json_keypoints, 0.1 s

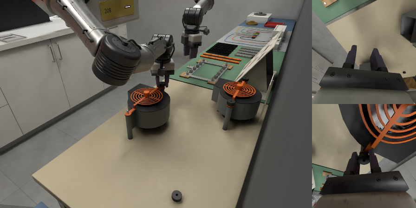R 314 -20 136, 1 -1 -100, -78 -62 0, 27. L 341 206 205, 0 0 -100, 84 -54 0, 38. Base. Camera 711 -693 535, -45 71 -54, 85 53 -1
{"right": {"points": [313.5, -18.9, 255.5, 332.6, -5.6, 135.5, 295.9, -34.6, 135.5]}, "left": {"points": [340.9, 205.6, 324.6, 365.1, 190.0, 204.6, 316.4, 221.1, 204.6]}, "base": [0.0, 0.0, 0.000]}

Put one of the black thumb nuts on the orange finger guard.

{"right": {"points": [313.2, -19.2, 252.5, 324.0, -17.8, 132.6, 304.5, -22.5, 132.5]}, "left": {"points": [340.8, 205.4, 324.8, 365.0, 189.9, 204.8, 316.3, 221.0, 204.8]}, "base": [0.0, -0.1, 0.000]}
